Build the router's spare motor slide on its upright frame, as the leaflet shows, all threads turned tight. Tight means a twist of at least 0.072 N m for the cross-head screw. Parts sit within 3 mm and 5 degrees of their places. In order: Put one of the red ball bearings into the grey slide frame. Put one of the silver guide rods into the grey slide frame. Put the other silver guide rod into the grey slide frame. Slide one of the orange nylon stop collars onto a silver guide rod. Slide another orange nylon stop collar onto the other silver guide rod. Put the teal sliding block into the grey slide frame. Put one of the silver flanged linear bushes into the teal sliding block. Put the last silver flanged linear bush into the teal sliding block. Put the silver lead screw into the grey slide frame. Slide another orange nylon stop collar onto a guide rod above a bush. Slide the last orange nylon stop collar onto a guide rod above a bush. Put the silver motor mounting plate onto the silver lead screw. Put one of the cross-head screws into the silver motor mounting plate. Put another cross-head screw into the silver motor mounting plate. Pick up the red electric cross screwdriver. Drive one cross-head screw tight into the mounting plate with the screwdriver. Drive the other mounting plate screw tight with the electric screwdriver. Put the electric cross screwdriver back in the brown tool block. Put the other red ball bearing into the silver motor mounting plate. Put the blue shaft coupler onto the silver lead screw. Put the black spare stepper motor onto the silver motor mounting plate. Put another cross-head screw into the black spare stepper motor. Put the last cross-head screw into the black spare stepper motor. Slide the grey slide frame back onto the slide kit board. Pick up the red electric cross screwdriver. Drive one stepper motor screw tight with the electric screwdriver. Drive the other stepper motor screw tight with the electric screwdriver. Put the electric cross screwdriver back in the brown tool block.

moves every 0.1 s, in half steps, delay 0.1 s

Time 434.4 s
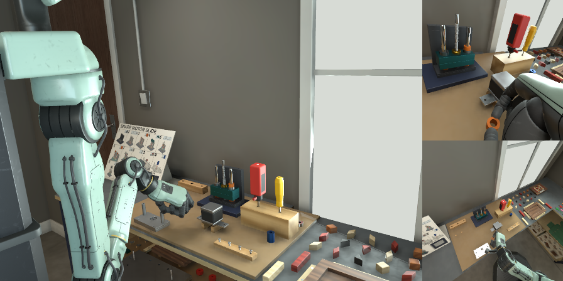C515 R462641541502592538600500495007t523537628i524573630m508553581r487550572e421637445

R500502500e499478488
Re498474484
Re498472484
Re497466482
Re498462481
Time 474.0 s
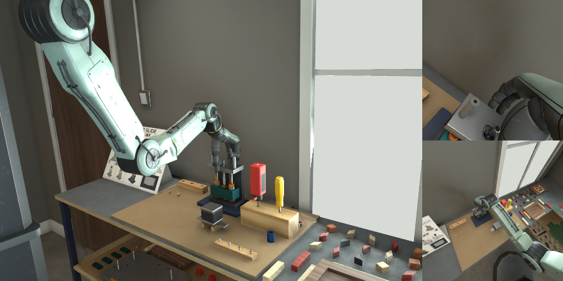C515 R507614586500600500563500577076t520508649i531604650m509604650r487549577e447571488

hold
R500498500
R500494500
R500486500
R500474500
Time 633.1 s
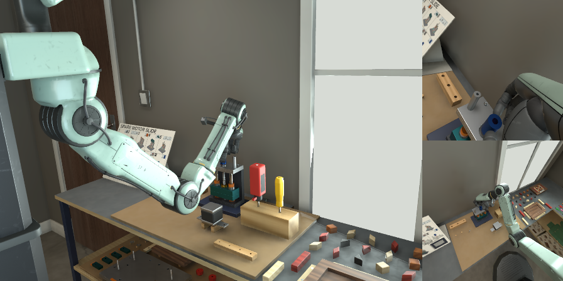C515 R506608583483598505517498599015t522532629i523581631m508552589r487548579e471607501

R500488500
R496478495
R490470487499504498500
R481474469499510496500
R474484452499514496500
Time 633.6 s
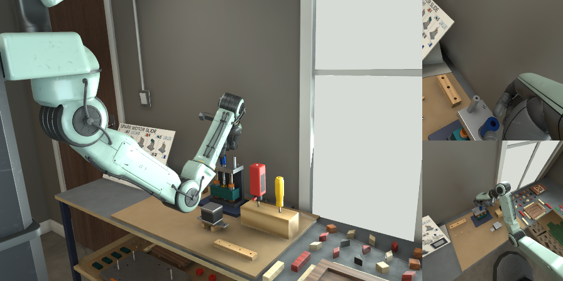C515 R505603581484599505519498598015t522532629i523581631m508552589r486548579e471606502

R476492455498512497500
R484496469498508497500
R492500486497504500500
hold
hold
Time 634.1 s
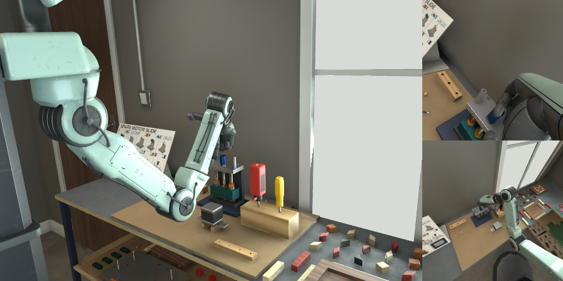C515 R501602573487599505528498596015t522532629i523581631m508552589r486548579e467612498

hold
hold
Re496496495
R500502500e491492492
Re488488487
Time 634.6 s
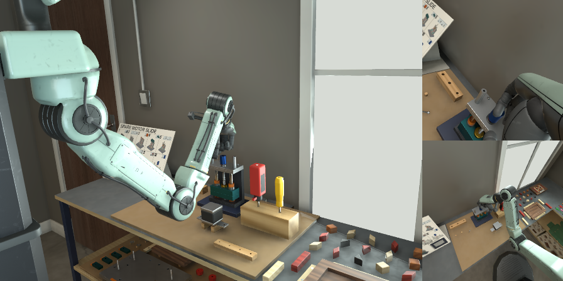C515 R501601573487599505528499596015t522532629i523581631m508552589r486548579e467611498

Re486486485
Re486482485
Re485480484
Re484478482
Re484478482
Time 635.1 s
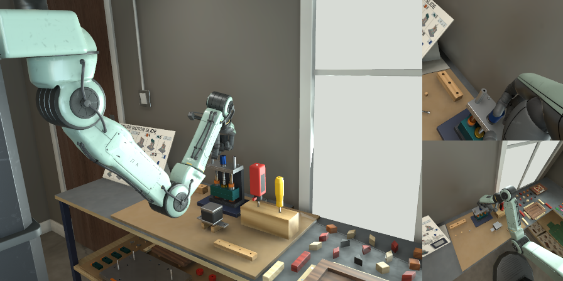C515 R501602573487599505527499596015t522532629i523581631m508552589r486548579e464606494

Re485478484
R500500500e486480485
Re489482488
R500498500e490484490
Re492488493
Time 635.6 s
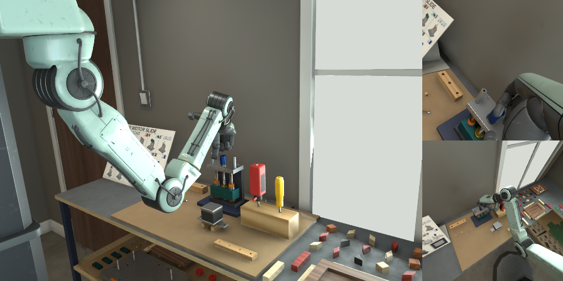C515 R501602573487599505527499596015t522532629i523581631m508552589r486548579e459599490

hold
hold
hold
hold
R490502460499512496500
R479510423497522492500
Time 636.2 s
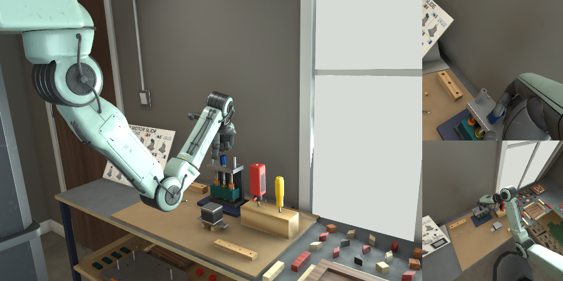C515 R501602573487599505527499596015t522532629i523581631m508552589r486548579e459599489

R478522421497522492500
R484530439496520495500
R489532458495514496500
R493524475496508498500
R496510488
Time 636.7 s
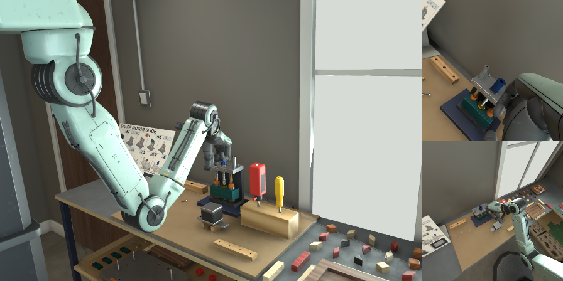C515 R496608556494600505545499590015t522532629i523581631m508552589r486548579e447608476

R499502496499502498500
hold
hold
hold
Rt500497504i500505506m500500505
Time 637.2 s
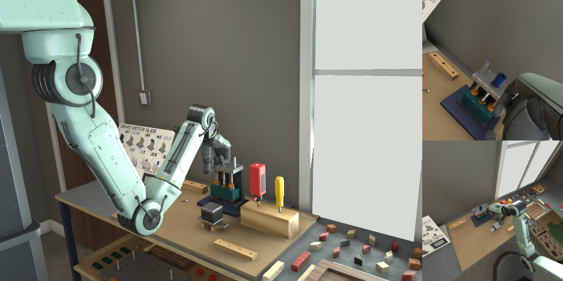C515 R496609554495600504547499589015t522532629i523581631m508552589r486548579e446609475

Rt500485515i501518517m499504525
Rt501469519i504533518m498530550
Rt500466513i504532510m500557550
Rt499472503i507522501m502565530
Rt497485499m502537509
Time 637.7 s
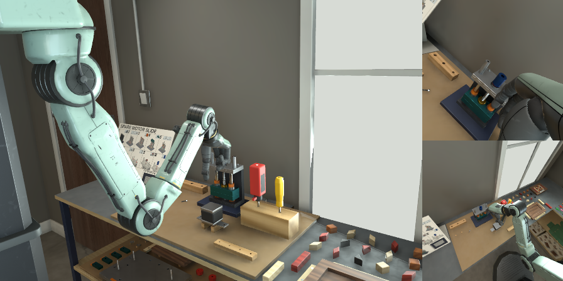C515 R496609554495600504546499589077t523502649i526615651m506581641r486548579e446609475

Ri503504499m501520500
Rm500508500
hold
hold
hold
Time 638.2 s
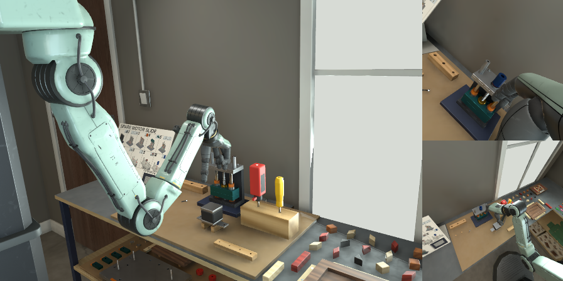C515 R496609554495600504546499589115t520487648i530625649m508626650r486548579e446609475

R493532475499510498500t500505501i500497501m500499500
R485564451496522495500t500509501i500493501m500495500
R483572445495524494500t500511501i500490501m500492500
R485564451495520494500t499510500i500490500m500490500
R489550466496514495500t499510500i500491500m500490500
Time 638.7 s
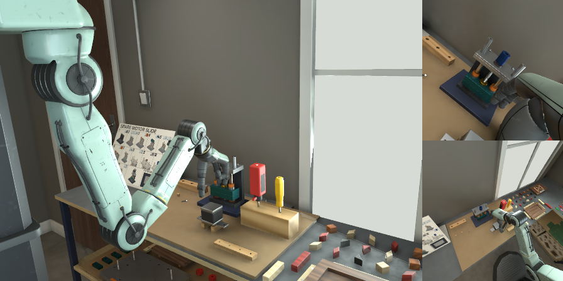C515 R493623543499600502560499580097t520500649i530614650m508618650r486548579e433614461

R494532479496510498500t500510500i500490500m500490500
R498514491t500506500i500491500m500490500
Rt500505500i500497500m500495500
Ri500497500m500495500
Rt500501500i500500499m500499500
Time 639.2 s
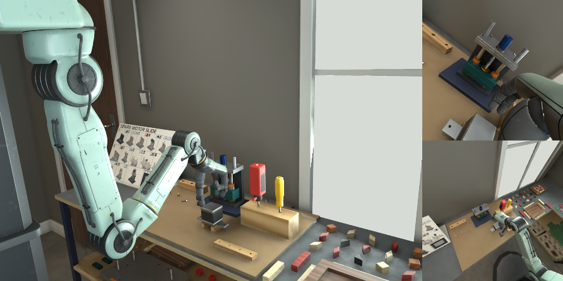C515 R493627540500600500564500577074t519510649i530603650m508604650r486548579e430614458

Rt500505500i500497500m500497500r500500499
R500502500t500500499i500499500r500500501
R499518498t500503500i500498500m500497500r501500500
R499532498t500498500i501500500m500499500r500500501
R499534498
R499528498i500501500
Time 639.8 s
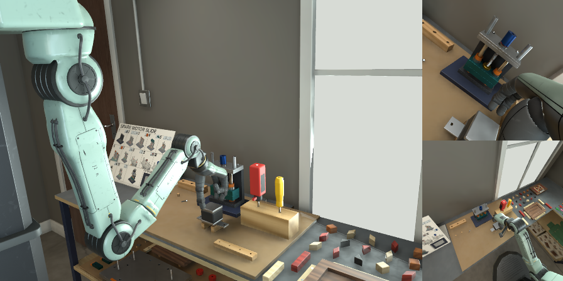C515 R493631540500600500564501577069t519513649i530601650m508602650r487548580e429615456

R499524498
R500522500
R500522500
R500520500
R500512500
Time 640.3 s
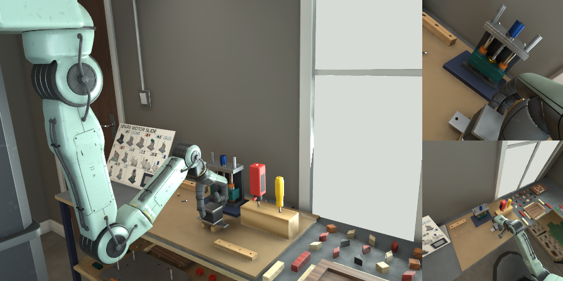C515 R492639540500600500564500577071t519511649i531602650m508602650r487548580e426615453

hold
hold
Rt500502500i500499500m500498500
Rt500505500i500495500m500495500
Rt500505500m500495500
Rt500505500i500495500m500495500
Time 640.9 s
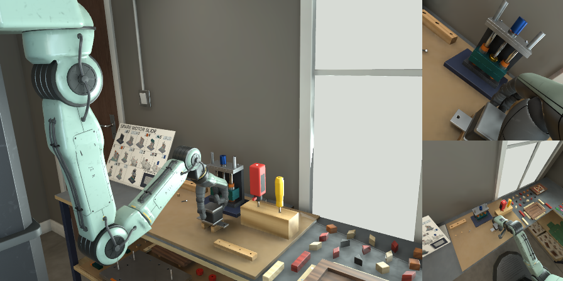C515 R492640540500600500564500577063t519515649i531598650m508597650r487548580e426615453

Rt500504500i500495500m500495500
Rt500504500i500495500m500495500
Rt500504500i500499500m501500500
Rt500504500i500501500m500501500
Rt500504500
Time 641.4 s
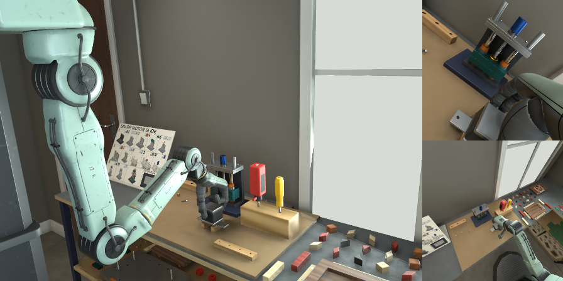C515 R493640540500600500564500577055t520521649i531595650m508595650r487548580e426615453

Rt500504500
Ri500497500m500497499
Rt501515498i499491499m500490498r500500497
Rt502526494i499485498m500485496r500500496
Rt502530492i499484497m500484496
Rt502531491i499483497m499483495r500500496
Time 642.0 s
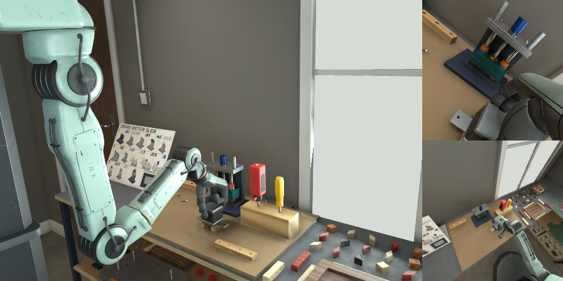C515 R493640540500600500564500577050t520524649i531593650m508593650r487548576e426615453

Rm499483496
Rr500500497
Rr500501497
hold
Rr500501497
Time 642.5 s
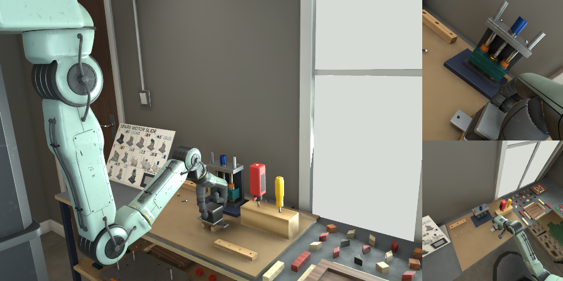C515 R493640540500600500564500577050t520524648i531593650m508593650r487549572e426615453

R500494500
R500488500r500501497
R500476500
R500464503
R503450510
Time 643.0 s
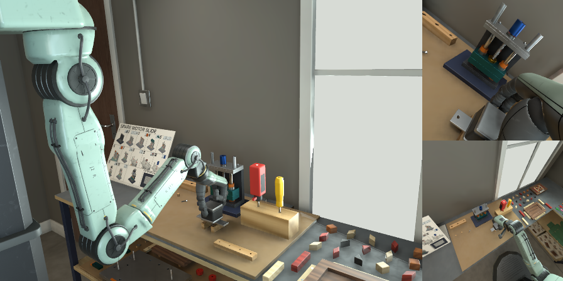C515 R492637540500600500564500577050t520524648i531593650m508593650r486551568e426615454

R507434520
R511418534
R514408548
R516404551
R517406552
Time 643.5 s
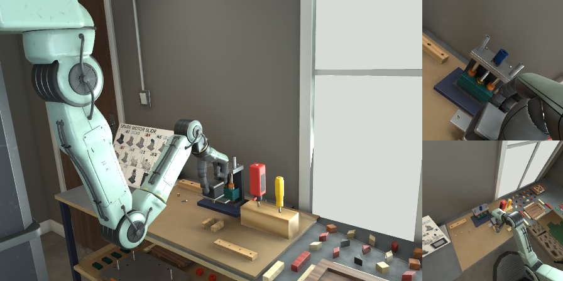C515 R495617549500600500564500577050t520524648i531593650m508593650r486551568e436613466

R517408555
R518408557
R520416563
R522426571
R525434579
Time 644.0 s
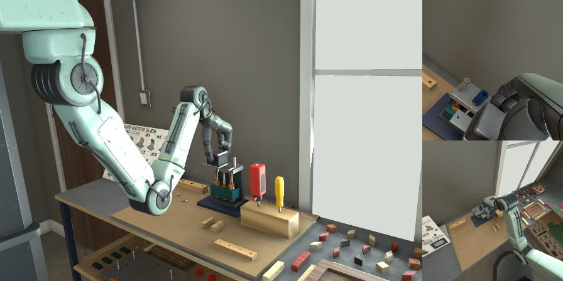C515 R501593567500600499564501577050t520524648i531593650m508593650r486551568e453599494

R525442582
R521462567503498500500
R515480546
R507494522
R501500504
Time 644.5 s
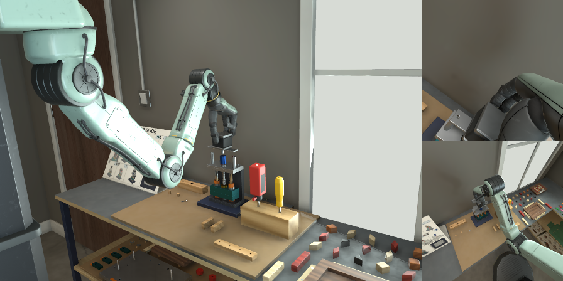C515 R506585584499600499563501578050t520524648i531593650m508593650r486551568e459588506

R499502498
hold
hold
hold
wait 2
R499494496
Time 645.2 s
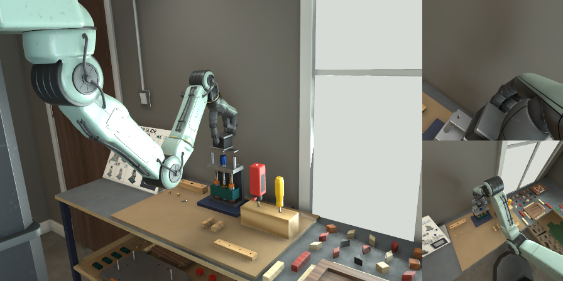C515 R506586584499600500563500578050t520524648i531593650m508593650r486551568e458589506

hold
hold
R499494498
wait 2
R498498497
R495502496499502498500
R496504498
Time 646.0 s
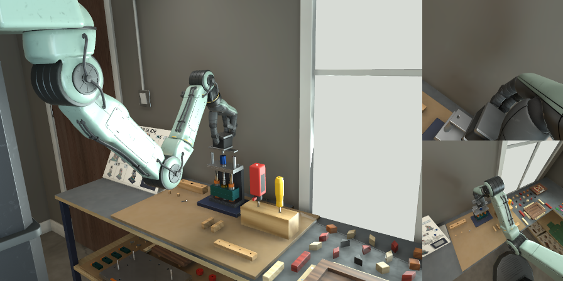C515 R506586583499600500563500578050t520524648i531593650m508593650r486551568e458590505

R499502498
hold
R500498497
R499498498
R499498498
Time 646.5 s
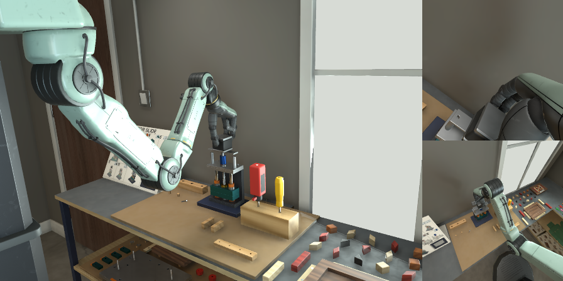C515 R505588583500600499564501577050t520524648i531593650m508593650r486551568e457590505

hold
R500496500
hold
hold
R499496498502498499500
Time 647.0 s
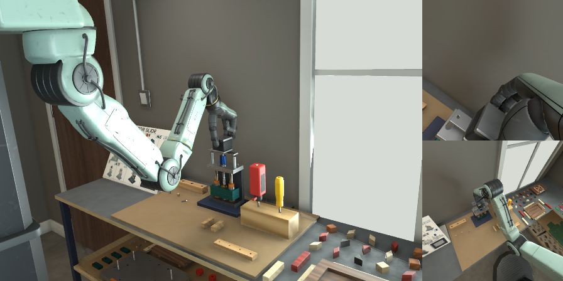C515 R506588583500600499564501577050t520524648i531593650m508593650r486551568e457590504

R499498498
R499500498
R499500498
R499500498
R500500500
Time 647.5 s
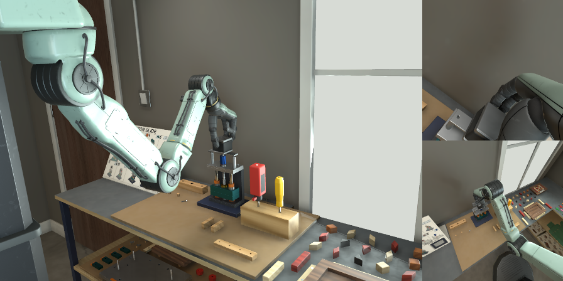C515 R505590583500600500563500578050t520524648i531593650m508593650r486551568e457591503

R500500500
R499500498502500499500
hold
hold
R499500498t502524495i499487498m500488497r500501500
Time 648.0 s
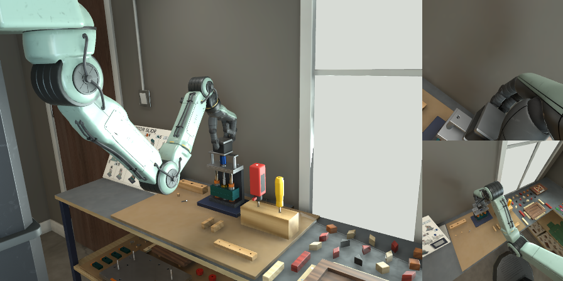C515 R506591583501600501563499578050t520524648i531593650m508593650r486551568e456592503

Rt501508499i500496500m500496499
Rt500499500i500501500m500501500r500499500
Rr500499500
Ri500501500
Rt500499500m500501500
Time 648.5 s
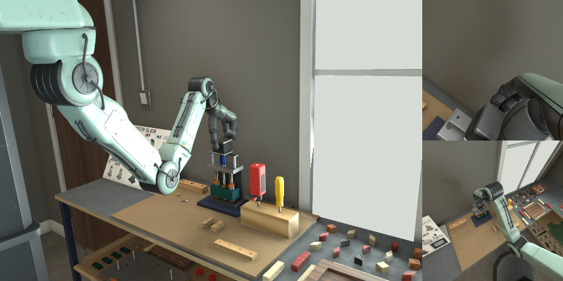C515 R505591583501600501563499578054t520522649i531595650m508595650r486550568e456592503

Rt500497500i500502500m500503500
Rt500491500i500506500m500506500r500499503
Ri500507500m500506500r500499506
Rt500495500i500504500m500502500r500499509
Ri500499500m500499500r500499507
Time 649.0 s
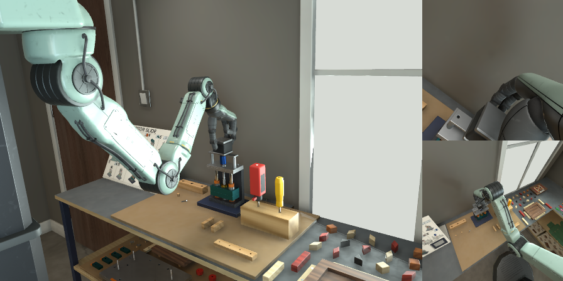C515 R505591583501600501563499578069t519514649i531602650m508601650r487549574e456592503

Rm500497500r500499505
Ri500497500r500500503
hold
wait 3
R501500502
hold
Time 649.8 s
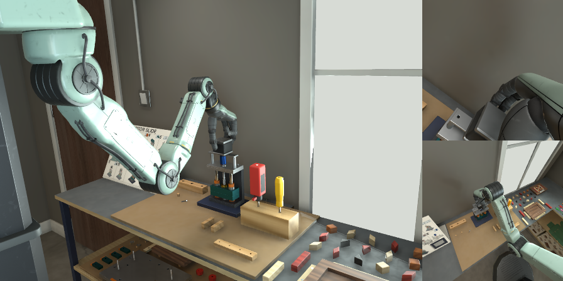C515 R505591583501600501563499578066t519513649i531599650m508599650r487549579e456592503

hold
hold
R500494500
R500488500
R500476500
R498466501500498500500
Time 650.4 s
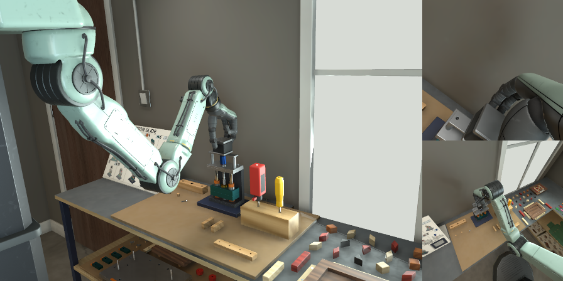C515 R506588583501600501563499578066t519513649i531599650m508599650r487549580e457591504

R486462505500496500500
R471466512499492498500
R453478518499488498500
R444488522497486500500
R450496520497486500500
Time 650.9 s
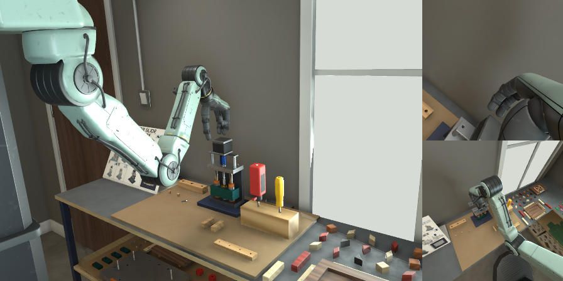C515 R498581586502600500557499582066t519513649i531599650m508599650r487549580e456588508

R468498514499490498500
R485500506
hold
hold
hold
Ri499501500m500499499
